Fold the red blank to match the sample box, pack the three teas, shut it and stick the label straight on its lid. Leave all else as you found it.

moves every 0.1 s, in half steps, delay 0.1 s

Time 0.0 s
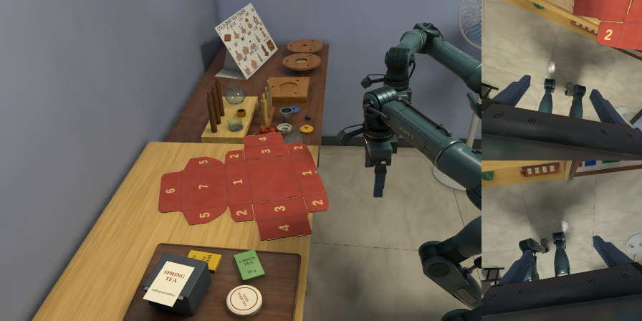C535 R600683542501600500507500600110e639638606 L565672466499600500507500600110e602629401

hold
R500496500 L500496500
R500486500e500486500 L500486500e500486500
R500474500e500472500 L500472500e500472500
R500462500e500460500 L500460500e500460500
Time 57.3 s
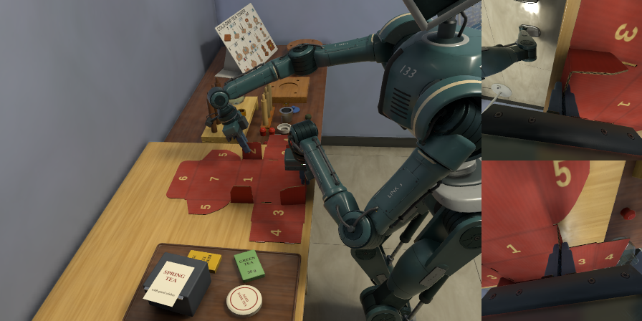C535 R488709564538592494515500599002e537638584 L529706514504596526402499518003e552681433

hold
hold
R502498501503500513508
R507490499506500528500
R510486498507500535500e542466589
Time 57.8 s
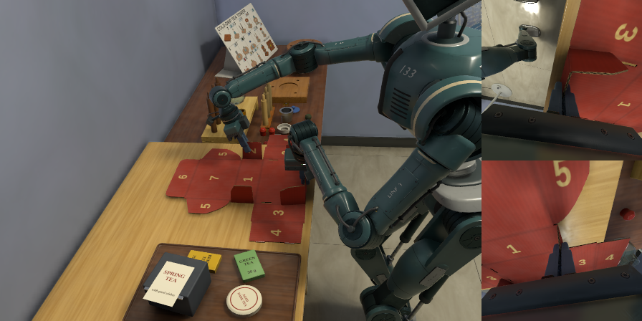C535 R489708563528596496515499599002e541636592 L529706514504596526402499518003e552681433

R512486499506500537500
R513488497504500536500
R514488498506500537500
R517490498506500537500
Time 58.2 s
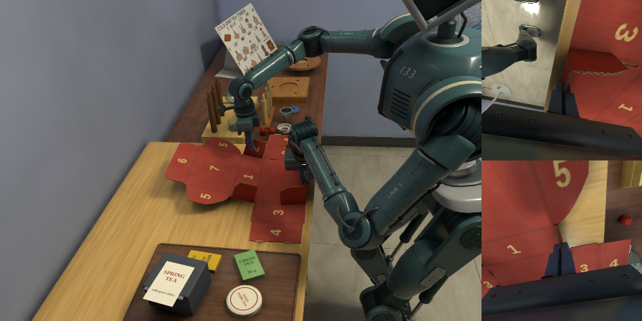C535 R492705563501600500515499599003e549630607 L529706514504596526402499518003e552681433

R520492497506500537500
R520494497506498537500
R521494495506498537500
R521496495505498534500
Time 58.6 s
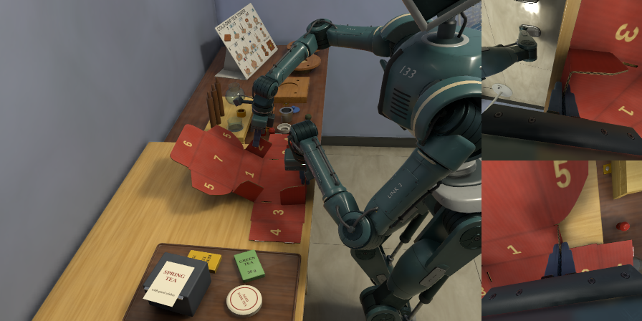C535 R496702563472596505516499599003e558629615 L529706514504596527402499519003e552681433

R522500496505500534500
R522502496505498534500
R523502494507498535500e524516515
R523504494507498535500e520518510
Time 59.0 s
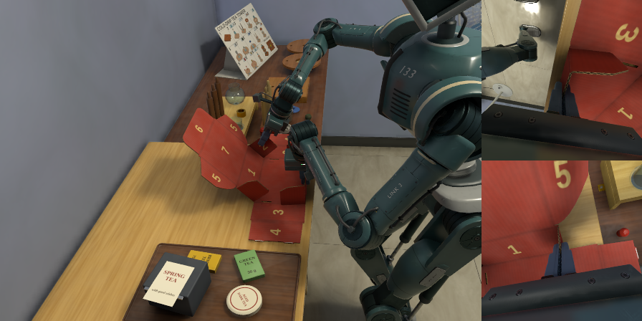C535 R500702562446584509516499599002e564632620 L529706514505596527402499519003e552681433

R523506494505498534500
R523510494505498534500
R523510494506498532500
R522512496508498533500
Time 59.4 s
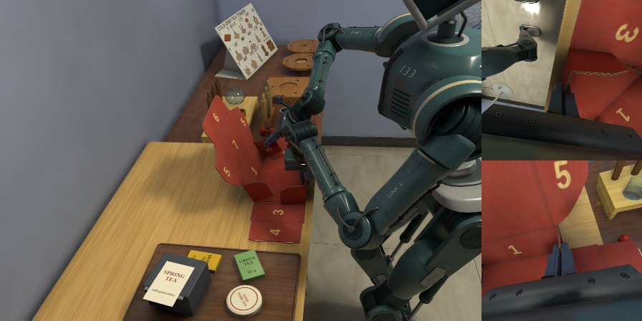C535 R504702561425566512516500599002e568638621 L529706514505596527402500519003e552681433

R522514496507498535500
R521516495506498528500e506534492
R521516495503498520500e502524492
R516518495502498510500
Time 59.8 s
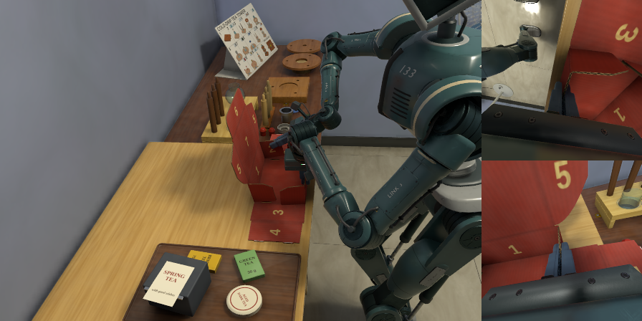C535 R508703561412546514516500599002e570646620 L529706514505596527402500519003e552681433

R512524495
R506524497
hold
hold
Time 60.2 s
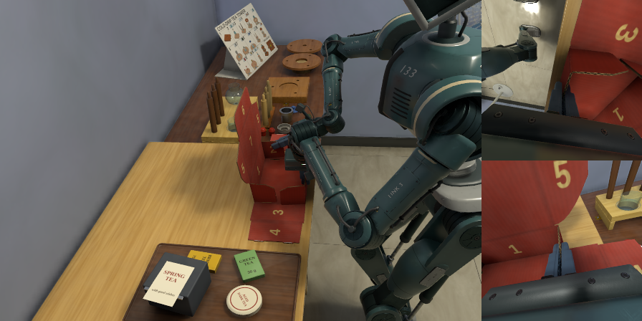C535 R509704561411544514516501599003e570647620 L529706514504596527402499519003e552681433

R503524499501498494505 L498510499498500499505
R500524500 L497502501500500500511
R498522499502498496500 L497500501
hold
hold
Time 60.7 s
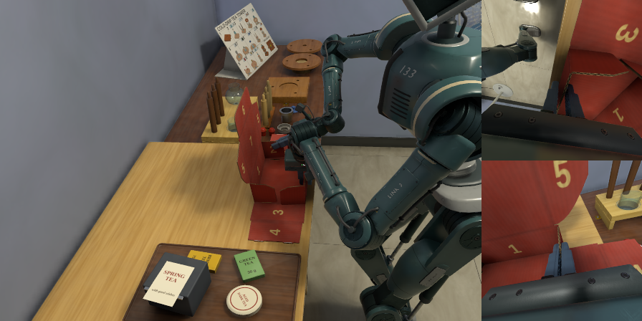C535 R509704561411544514516500599002e570647620 L529706514504596527402499519014e552681433

L499496502500500500517
L499486502
L498470499
L496442495500504500500
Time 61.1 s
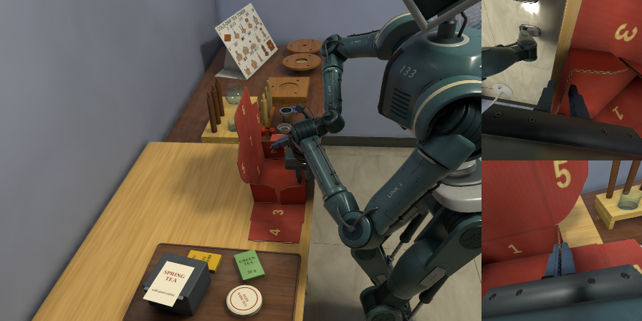C535 R509704561411544514516500599002e570647620 L529704514504596527402499519031e551680434

L490422488499510502519e461466505
L478434468496528507500e448442471
L466460444494546511500e445420433
L459478431494558511500e455412418
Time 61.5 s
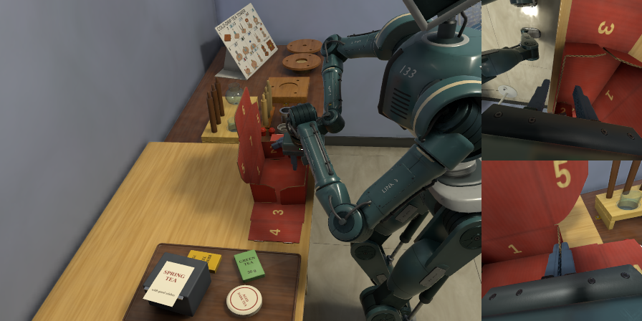C535 R509704561411544514516500599002e570647620 L526690509504597525406495533050e541669428

L459484431496558512500e476432429
L456488432495558513500e491454444
L454492436495558513500e499466454
L449498438494560515500
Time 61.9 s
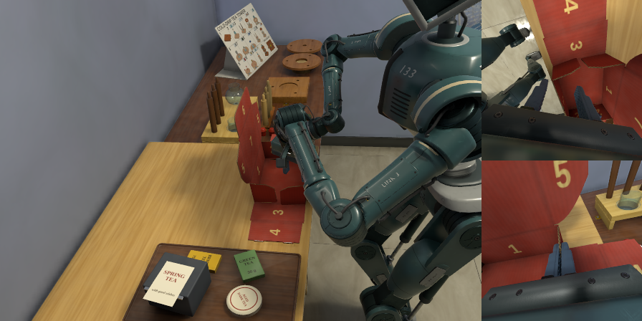C535 R509704561411544514516500599002e570647620 L518687494504598519429489569050e538657415

L447504441494560515500
L443512446493558514500
L438518450494558515500
L435522451494558515500
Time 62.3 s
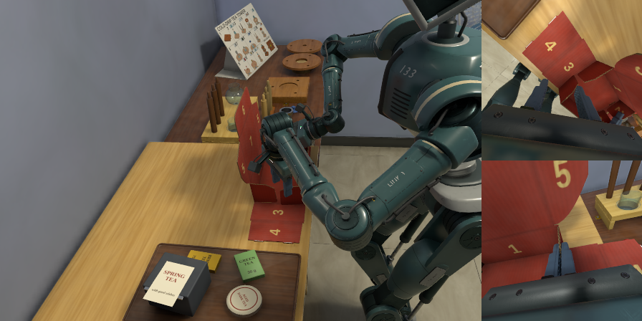C535 R509704561411544514516500599002e570647620 L506688482501599514465487593050e539652408

L435522451494560515500
L435522451493560517500
L440522455494554515500
L460514473495534509500
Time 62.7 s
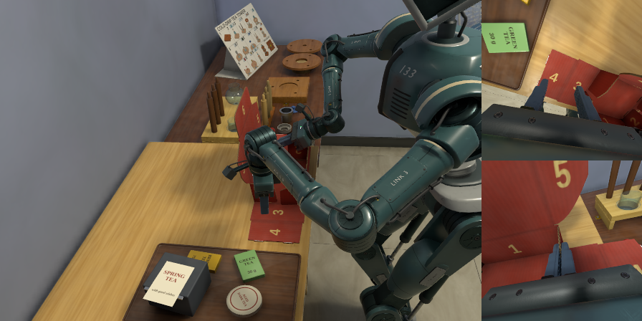C535 R509704561411544514516500599002e570647620 L493692471495599511509490599050e540650405

hold
L497502501499502502500
hold
L498510499
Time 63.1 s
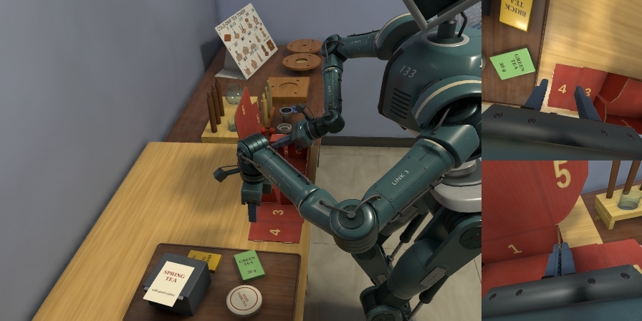C535 R509704561411544514516500599002e570647620 L490693469493599510519491598050e540649404

L497540501
L497574501
L499588502
L499582502e511526506
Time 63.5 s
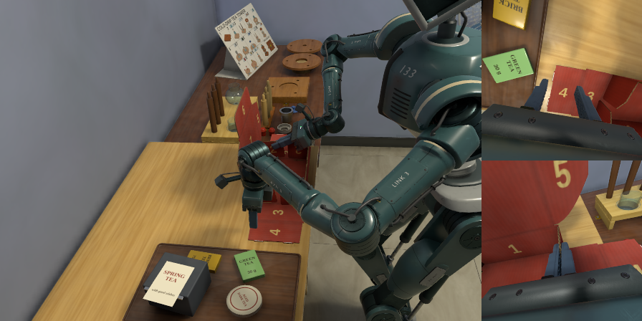C535 R509704561411544514516500599002e570647620 L490703469493599510519492598050e542654405

L500560500e507516504
L498538499
L498524499
L497518501
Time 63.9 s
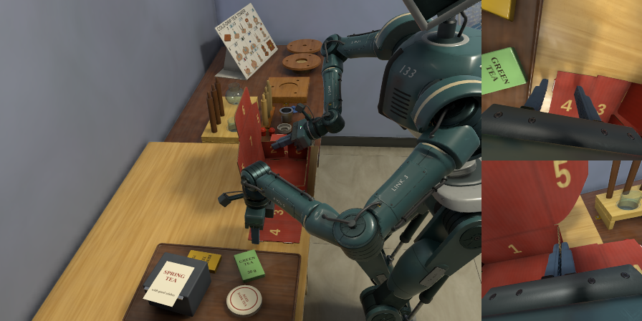C535 R509704561411544514516500599002e570646620 L490714469493599510519492598050e543657406

L499510502
L499504502
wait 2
L497506501
L497508501
hold
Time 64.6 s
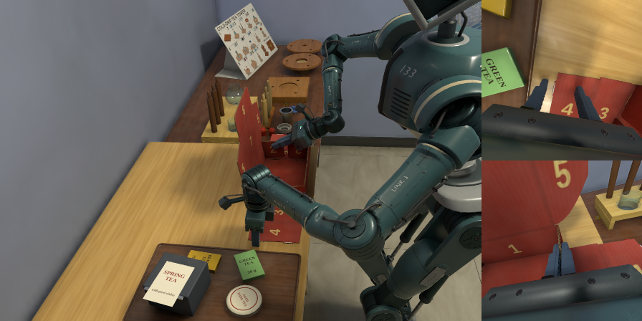C535 R509704561411544514516500599002e570646620 L490716469493599509519492598050e543658406

hold
L502508505
L503506511
L508506515
L510504519
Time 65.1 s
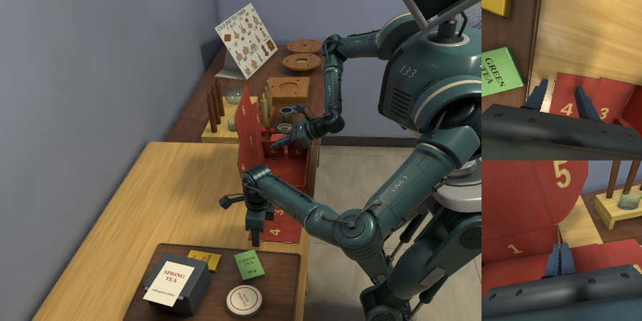C535 R509704561411544514516500599002e570646620 L490716470492599509519493598050e543658407

L509502518
L505502516
L504502513
L503500513
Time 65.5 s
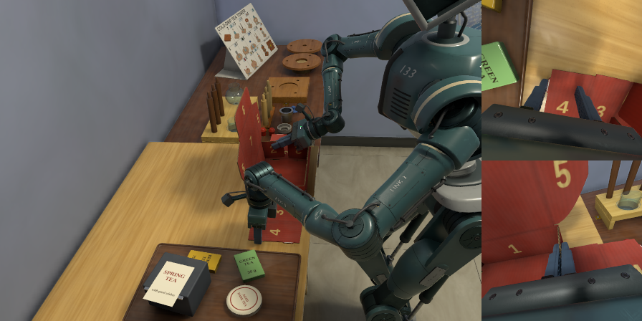C535 R509704561411544514516500599002e570646620 L491716472492599508519493598051e542658408

L503492513
L503482513
L502464517
L503448524
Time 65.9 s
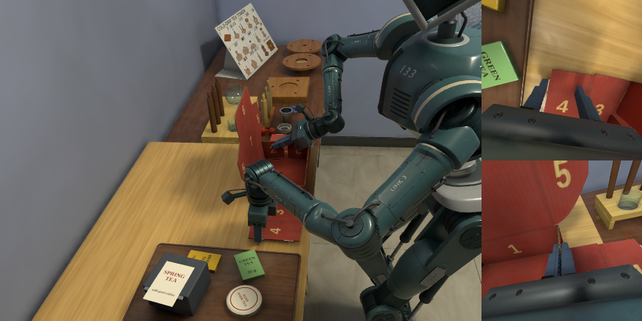C535 R509704561411544514516500599002e570646620 L492714472492599508519493598051e542658407

L505434534
L507432544
L508436554
L509440561
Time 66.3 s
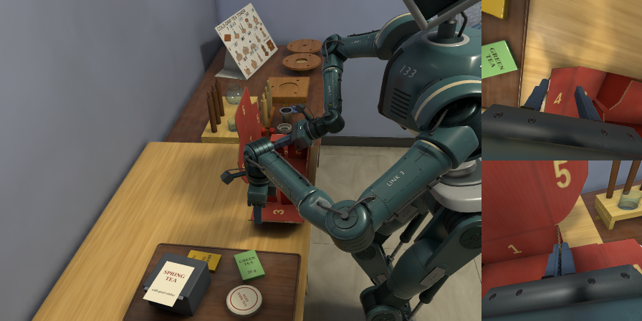C535 R509704561411544514516500599002e570646620 L493700478493599509519493598050e539654409

L511450566e472480542
L510462559503500499480
L498484499510500498500
L484502435520500497460
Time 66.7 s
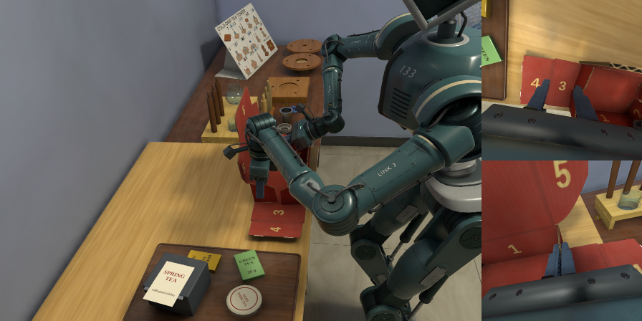C535 R509704561411544514516500599002e570647620 L495690488493599512519489598036e534650416

L483518399523500494464
L489526400525500495500
L500540408524502497500
L509556417522504496500
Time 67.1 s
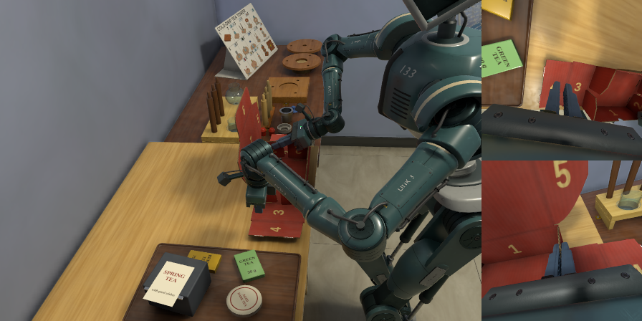C535 R509704561411544514516500599002e570646620 L493695468496595530519471594000e547653397

L512574446521506495500
L508582475518504496500
L506570510513502497500
L508548533
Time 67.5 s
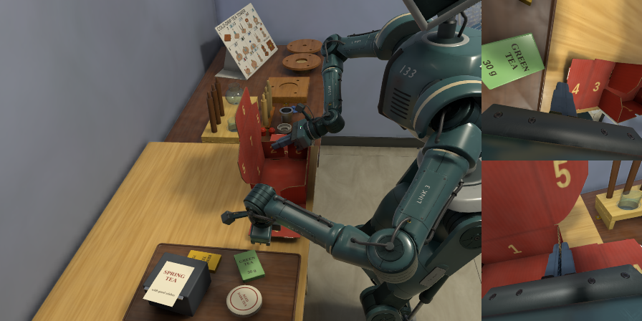C535 R509704561411544514516500599002e570646620 L496711461500591542521459589000e556659392

L507510551502500501500
L507478556502500505520
L507454556503500508500e481490510
L501444546502500510540
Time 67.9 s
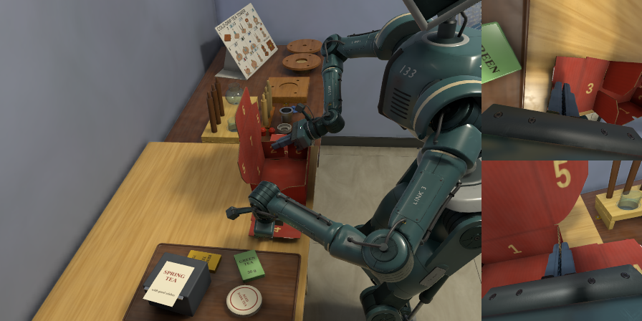C535 R509704561411544514516500599002e570647620 L498708472497590544523458588012e553660395

L498442544502500514533
L496444547503500520500
L496450552501498523500
L495456558500498527527
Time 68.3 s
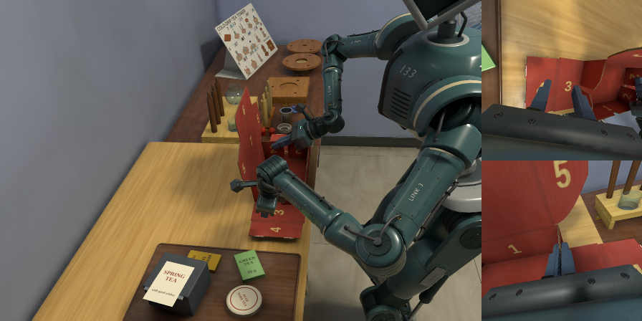C535 R509704561411544514516500599002e570647620 L497696482485588545528460588045e550658397

L491464565500498531500
L489472564501498532500
L492484541502498522500
hold
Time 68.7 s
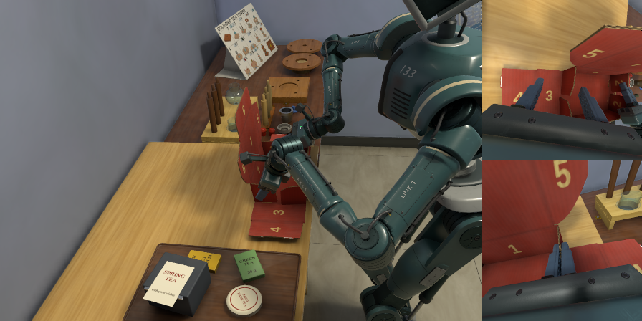C535 R509704561411544514516500599002e570647620 L496689494466583545534467588066e547660402

hold
hold
hold
L489504456481496484484
L480504413463492467500
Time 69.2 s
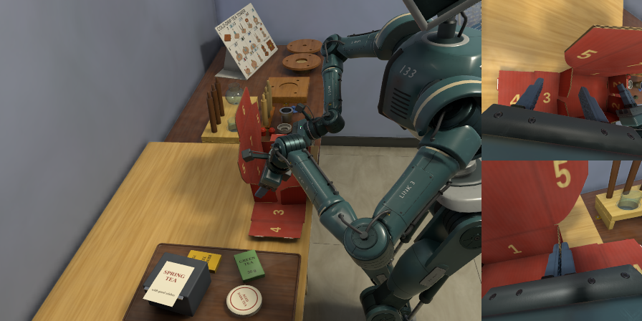C535 R509704561411544514516500599002e570647620 L496689493467583544534467588065e546658402

L476504393458490460500
L480516400459490461500
L486548427469492473500
L492578462483496485500
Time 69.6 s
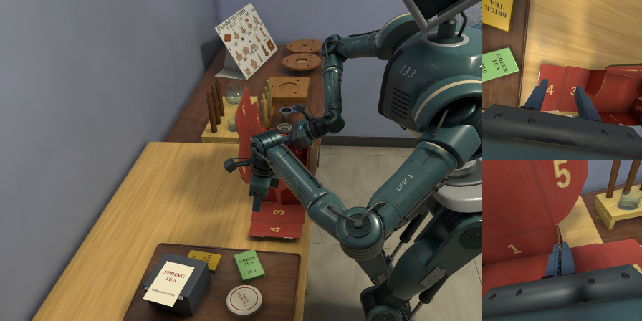C535 R509704561411544514516500599002e570647620 L491692472489598515520487597050e541652404

L497596485492498494500
L498594495e511526506
L497572501
L497548501
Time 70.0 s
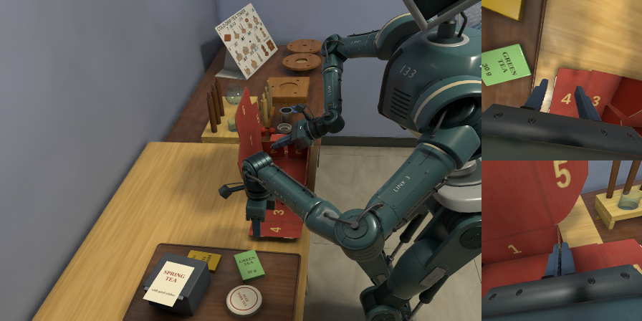C535 R509704561411544514516500599002e570647620 L491710469493599510519492598050e543657405

L499532502
L498522499
L499514502
L499508502
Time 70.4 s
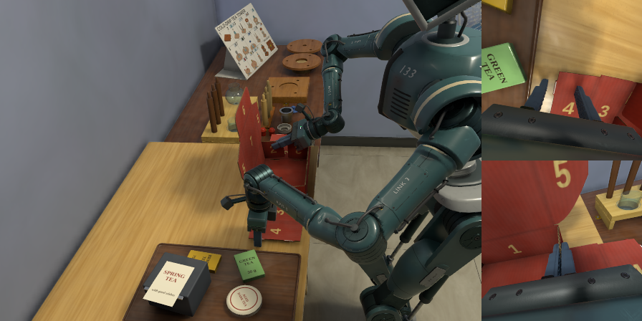C535 R509704561411544514516500599002e570647620 L491716469493599510519492598050e544659406

hold
hold
L500506509
L502504519
L502502526
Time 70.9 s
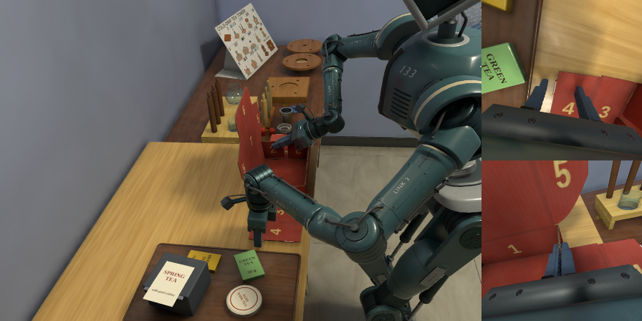C535 R509704561411544514516500599002e570647620 L491716469492599509519493598050e543659406

L503502524
L502502514
L501500512
L501494512
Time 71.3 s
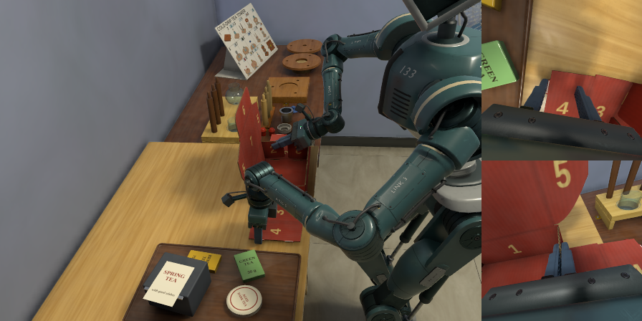C535 R509704561411544514516500599002e570647620 L492716472492599509519493598051e543659408

L503482513
L502464517
L504448522
L504436531
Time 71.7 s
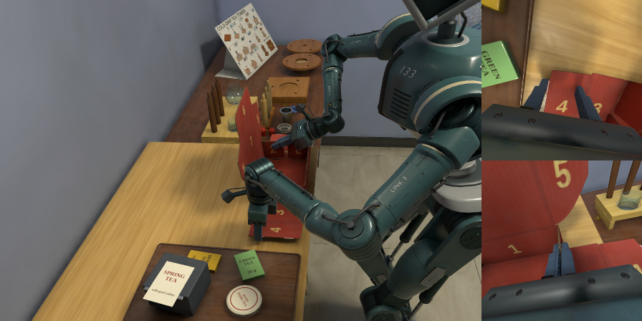C535 R509704561411544514516500599002e570647620 L492711473492599508518493598051e541657408

L507432539
L508434549
L508440558
L509450565
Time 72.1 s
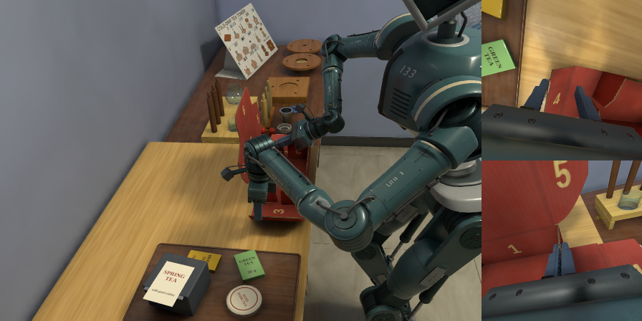C535 R509704561411544514516500599002e570647620 L493697481493599509519492598050e537654414

L508460558503500499480
L499482502511500497500e503492486
L487502437520500497460
L484518400524502497460
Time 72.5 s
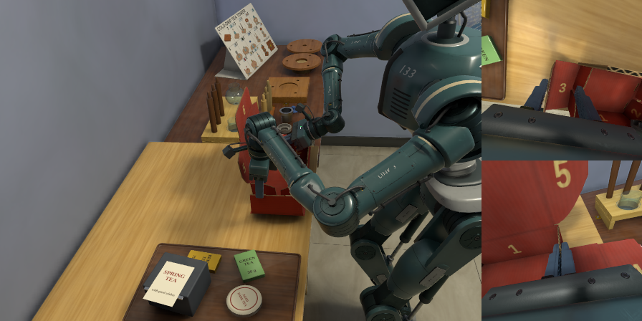C535 R509704561411544514516501599002e570647620 L494690486494599514518487597050e537652412

L489526400525502495460
L500540408523504494460
L511556418522504496466
L512572446520504497500
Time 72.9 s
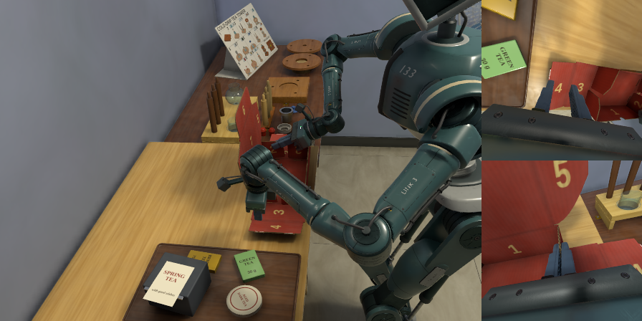C535 R509704561411544514516500599002e570646620 L493696468497595530519471594025e547654398

L508580475517502498500
L506570510511502497500
L507548535505500498500
L507510551504500502500
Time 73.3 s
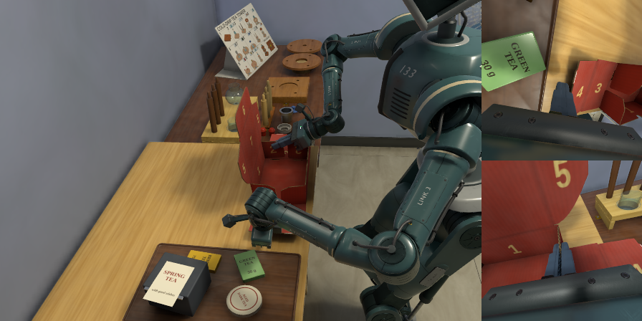C535 R509704561411544514516500599002e570646620 L496712462500591542521459589000e556661394

L508478554503500504520
L505454552501500507500
L502444548502500510540e481486506
L498442548503500515532
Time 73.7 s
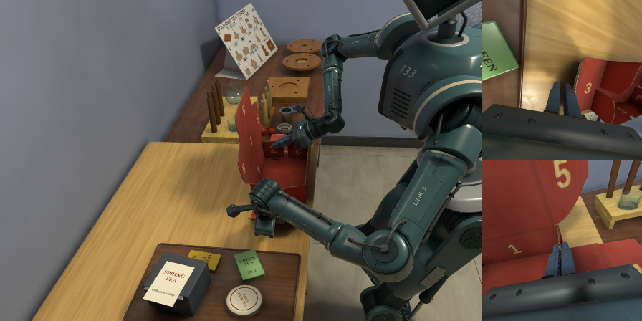C535 R509704561411544514516500599002e570646620 L497708471497590543522458588013e554661396

L495446549503500520500
L495448563502500526500
L493454562500498530526
L490462567501498532500
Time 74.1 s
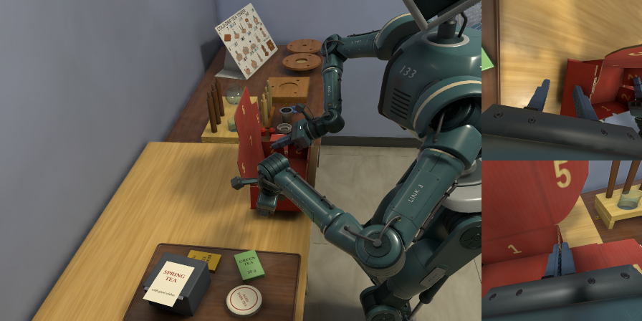C535 R509704561412545514516500599002e570647620 L497695483482588544529462588049e549659399

L487472563501498532500
L491484543501498523500
hold
hold
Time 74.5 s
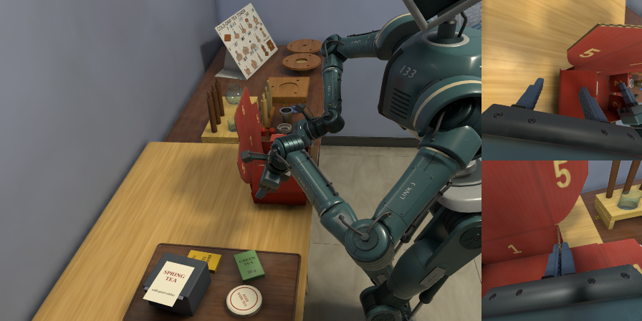C535 R509704561412545514516500599002e570647620 L496689494466583545535467588065e547661403

hold
L498500530500500504507
L500500561502500510500
L505512573
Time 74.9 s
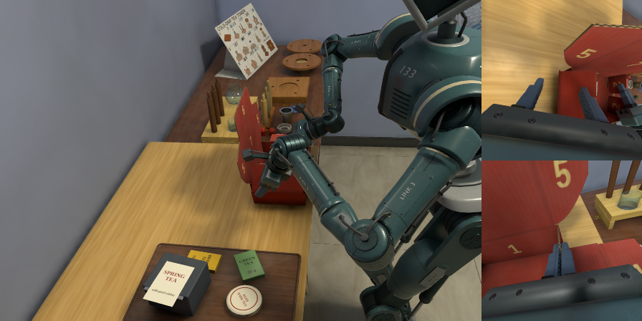C535 R509704561412545514516500599002e570647620 L496689498464581545535467588072e546663407

L509528565
L509542552497498501500
L507548539497498501500
L507550522494496495500
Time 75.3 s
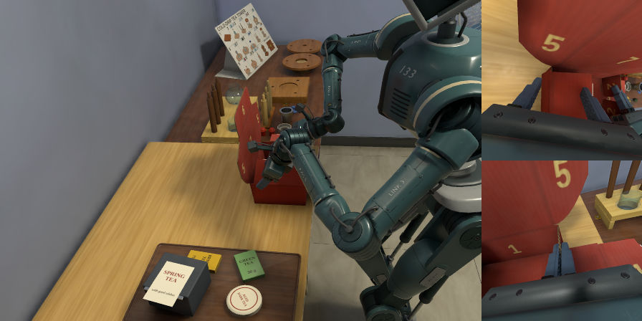C535 R509704561412545514516500599002e570647620 L498695510461581544535469588072e544668417

L506548505488494489491
L508544497485494485500
L506542492481494484484
L507544490477494484500e485492528
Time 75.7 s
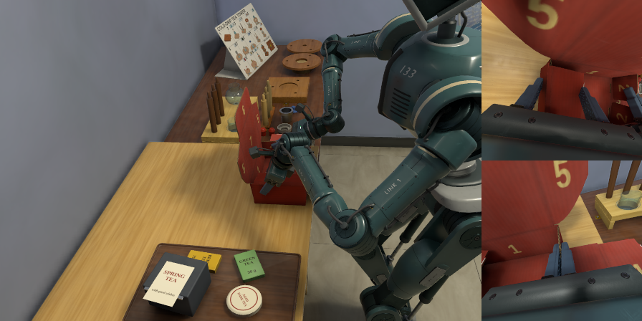C535 R509704561412544514516500599002e570647620 L499703511465587536529474592060e543669422

L509544491473492484493
L505534482469490486500
L504530479467490490493
L499520477468490497500
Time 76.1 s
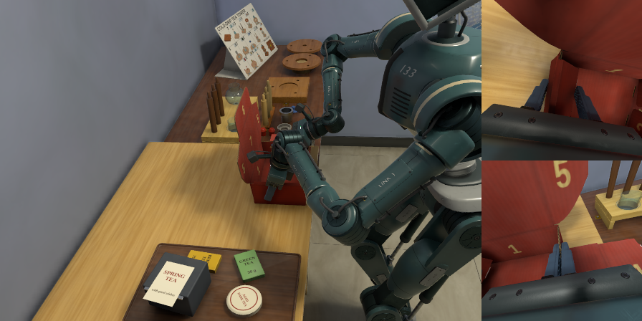C535 R509704561412545514516500599002e570646620 L501711508472595515522491597045e540667430

L498512478470492502484
L495506484478494502500
L494502490490496502466
L492500494496498503500
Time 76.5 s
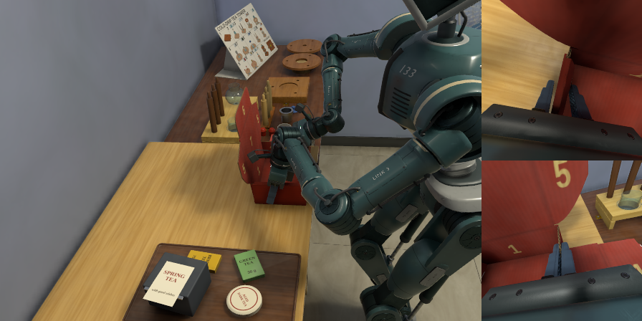C535 R509704561412545514516500599002e570646620 L501713505472596496516509598023e538666434

L494500499500500504500
L494500503504502505500
L495506502506502505500
L493506501509502509500
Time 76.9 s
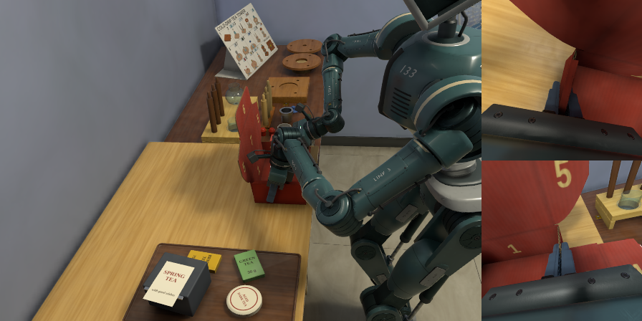C535 R509704561411544514516501599002e570646620 L501712504472596501518505598009e539666432

L492502503511502514500
L489498503509502522500
R499522502 L487498504508502529500
L488498505507502526500
